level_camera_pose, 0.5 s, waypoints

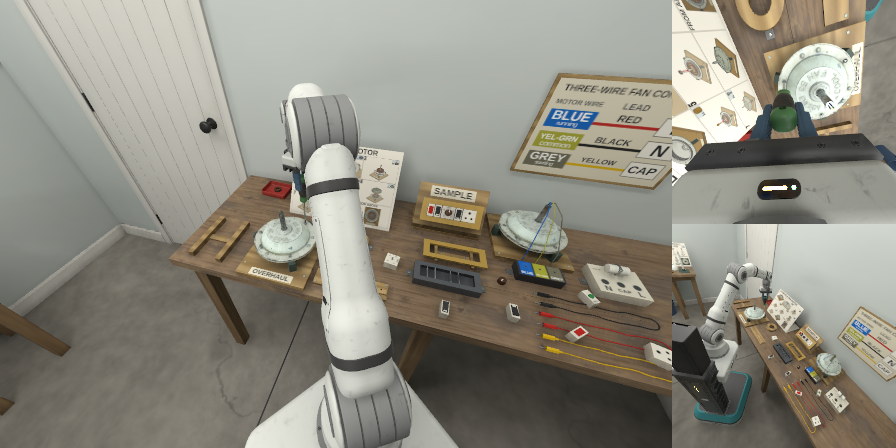R -110 482 716, -1 100 0, -45 0 -89, 31. Base. Head -35 43. Camera 706, 0 68 74, 100 0 0
R472621429499600500455500411031 B500500500 E500500

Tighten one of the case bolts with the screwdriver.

R472622429500600501411501454022
